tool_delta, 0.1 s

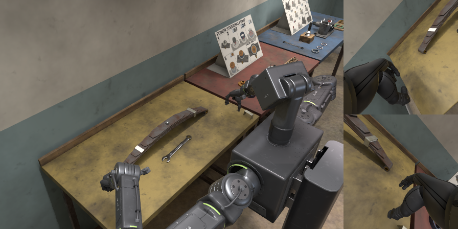R 324 961 1317, -1 100 0, -67 0 75, 63, tips 13 2 105, 20 77 105, 6 77 105, -8 34 56, -18 33 50. L -185 876 697, 0 100 0, 67 0 -74, 18, tips 14 -18 91, 14 -61 92, 6 -36 62, -8 -34 55, -18 -33 50. Base. Camera 1038, 0 61 79, 100 -1 0

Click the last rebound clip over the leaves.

R449468512500499504501t500500500i500500500m500500500r501500499l500500499 L500500500500500500499t500500500i500500500m500500500l500500500 B500500500
